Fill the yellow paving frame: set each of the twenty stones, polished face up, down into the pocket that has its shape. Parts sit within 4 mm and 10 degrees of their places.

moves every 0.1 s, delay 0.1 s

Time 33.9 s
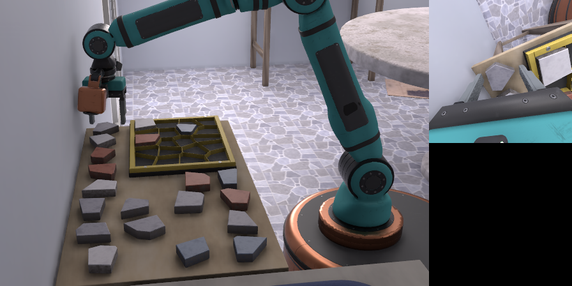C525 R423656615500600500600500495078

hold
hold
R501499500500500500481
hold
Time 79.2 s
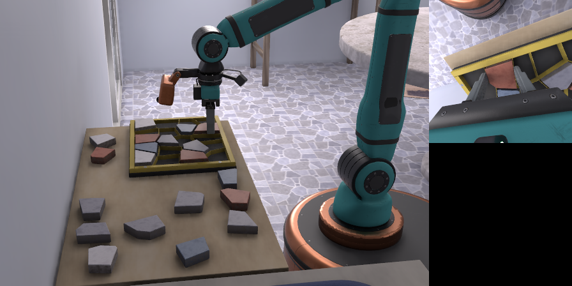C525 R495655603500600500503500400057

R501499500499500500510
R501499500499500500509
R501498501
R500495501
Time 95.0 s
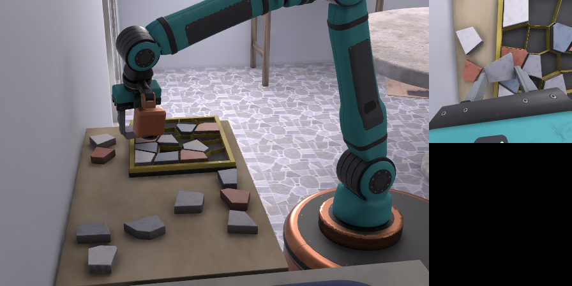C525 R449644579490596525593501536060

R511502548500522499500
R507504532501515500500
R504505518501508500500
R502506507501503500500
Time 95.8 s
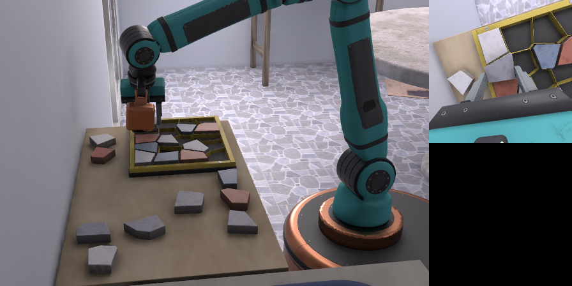C525 R452648596498596527600500509060

hold
R500504500
R500510499500499500500
R500514499
R501513500
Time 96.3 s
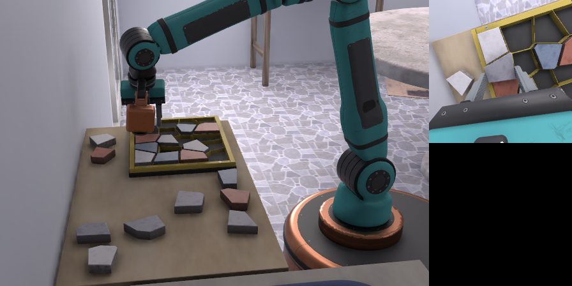C525 R452650596498596527600500509060

R501509501
R501505501
hold
hold
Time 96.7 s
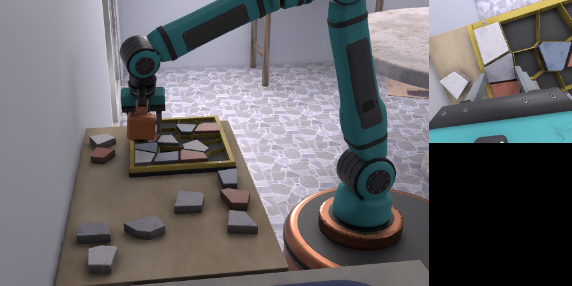C525 R452654596497596527600500510060

hold
R501500500500500500510
R501500500500500500509
hold
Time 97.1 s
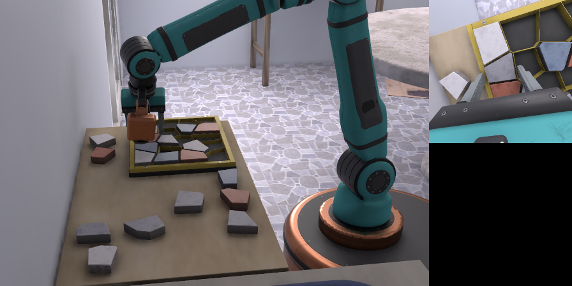C525 R452654596497596527600500510070

hold
R501496501
R501492501
R499488501
R497485500499498500500
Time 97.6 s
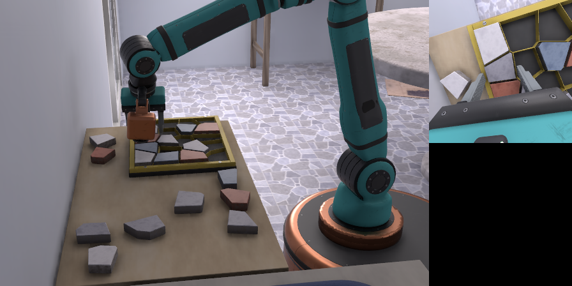C525 R452654596498596527600500510069

R488486500496494500500
R477488499493489499500
R464493498489483498512
R452496497486478497500
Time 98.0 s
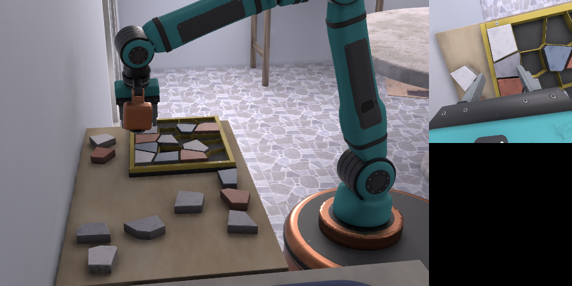C525 R446648595496598521598500519073

R450500497486477496500
R454502497488479496500
R466504498491484496500
R479506499494490498500
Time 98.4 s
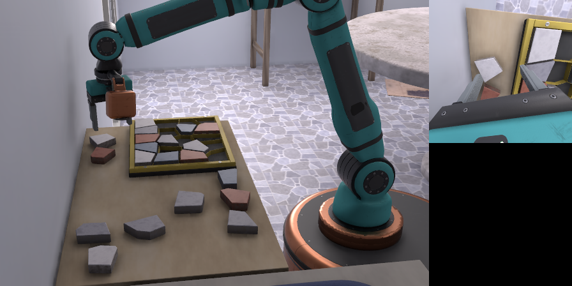C525 R428649594498600504589500546081

R491508500497495499500
R498508500
R500506500
hold
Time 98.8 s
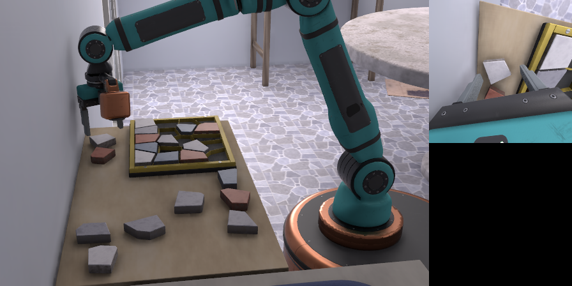C525 R424652593500600500586500552081

R501500500
hold
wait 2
R501504501
R501509500
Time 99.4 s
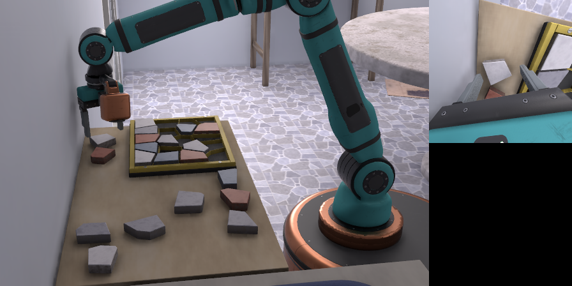C525 R424653593500600500586500552081

R501511500
R501509500
R501506501
hold
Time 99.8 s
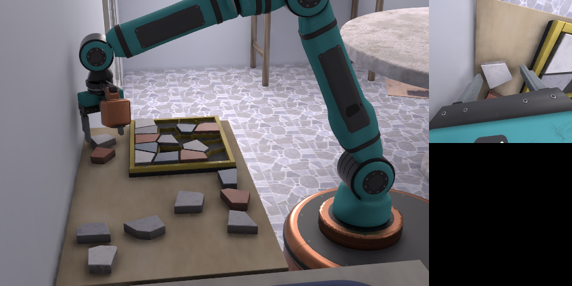C525 R424657593500600500586500552081

hold
hold
R501499500500500500469
hold
hold
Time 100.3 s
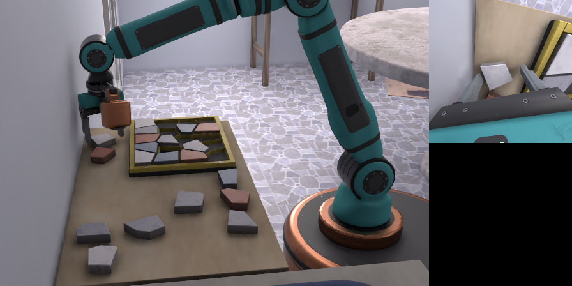C525 R424658593500600500586500552076

hold
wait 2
R501490501
R501481501
R504472500500502500500
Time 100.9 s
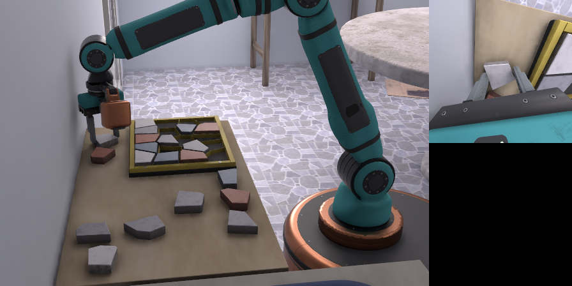C525 R424658593500600500586500552055

R509469498500506500500
R523472495500516500500
R538480492500526500500
R554488488500537501500
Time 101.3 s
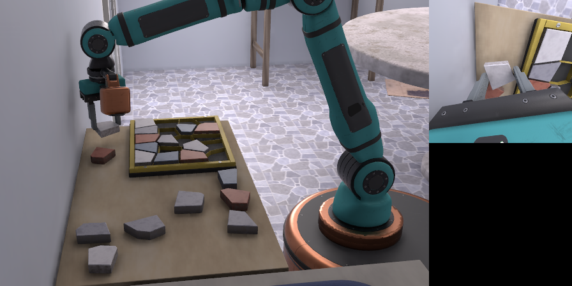C525 R428647592500600500590500544054

R564493486499545501500
R571497484499549500500
R572498484499551500500
R572499484500552499500
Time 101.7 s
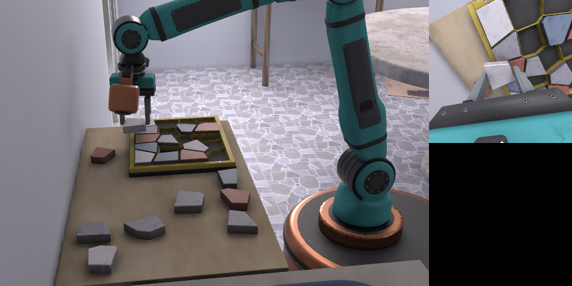C525 R446645588499600500600501500054

R572498484500552500500
R572499484500551500500
R571499485499550500500
R563500487499545500500
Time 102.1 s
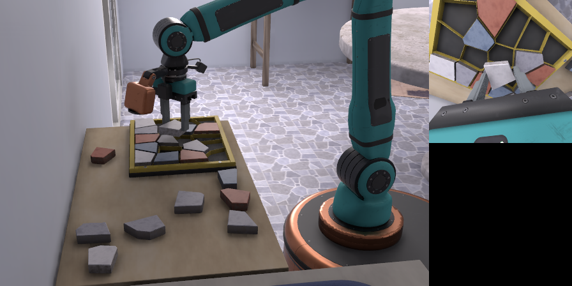C525 R476645582499600500573501431054

R552501489499537500500
R534504492500525499500
R519506496500514499500
R508506498
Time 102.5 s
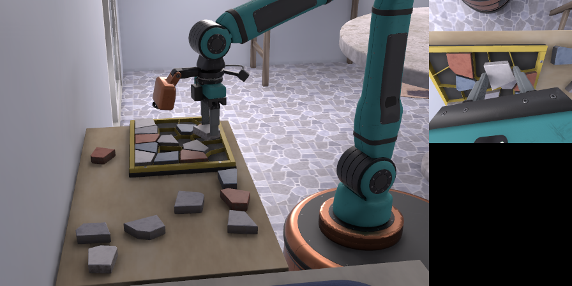C525 R497646578499600500531500405054

R503505500500502500500
hold
hold
hold
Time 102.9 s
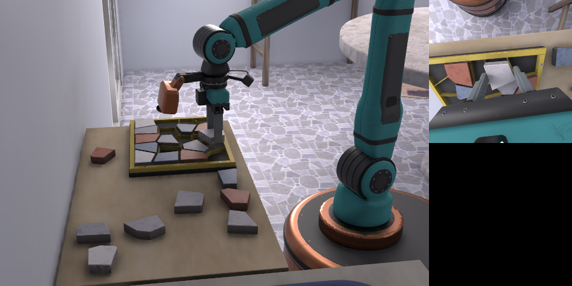C525 R498648577500600500526500404054

R501504501
R501509502500499500500
R501513502
R500512502
